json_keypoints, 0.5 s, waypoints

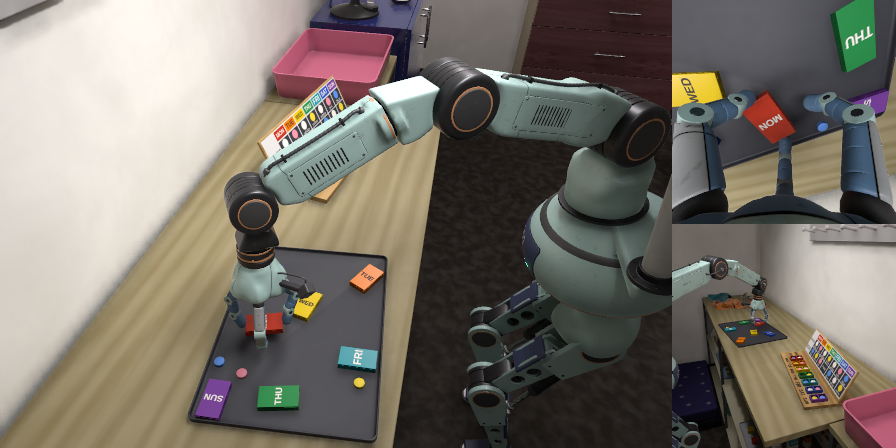R 547 403 47, -4 14 -99, 68 73 8, 65, tips 0 -44 146, 29 17 145, -37 24 146. Base. Camera 305 907 741, 17 -75 -64, -98 -22 0
{"arm": {"points": [551.4, 386.0, 165.4, 518.2, 371.7, 43.3, 576.0, 433.8, 50.0], "thumb": [0.0, -43.9, 145.7], "index": [29.0, 16.9, 145.3], "middle": [-37.4, 23.7, 146.2]}, "base": [0.0, 0.0, 0.000]}

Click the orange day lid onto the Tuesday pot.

{"arm": {"points": [552.0, 386.2, 170.1, 522.5, 375.9, 48.5, 572.7, 429.8, 54.2], "thumb": [0.0, -40.4, 144.7], "index": [33.3, 19.6, 145.4], "middle": [-34.4, 16.7, 145.2]}}
